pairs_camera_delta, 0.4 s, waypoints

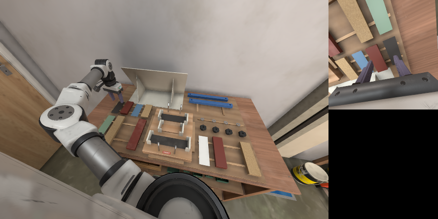R -306 -65 718, 1 70 71, -93 -25 26, 57. Base. Camera 590, 0 -69 -72

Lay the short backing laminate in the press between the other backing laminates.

position x=-30 y=+3 z=+33 rotation rx=+0.2 ry=-7.4 rz=-6.9
